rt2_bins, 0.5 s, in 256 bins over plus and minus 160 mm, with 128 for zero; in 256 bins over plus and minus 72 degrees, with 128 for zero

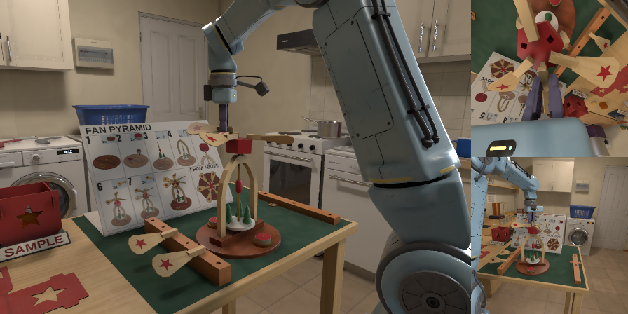R 525 -50 1139, -1 -1 -100, -66 75 0, 11. Camera -37 407 1208, 74 -65 -19, -66 -75 1

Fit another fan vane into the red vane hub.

0 127 131 116 128 128 128 231
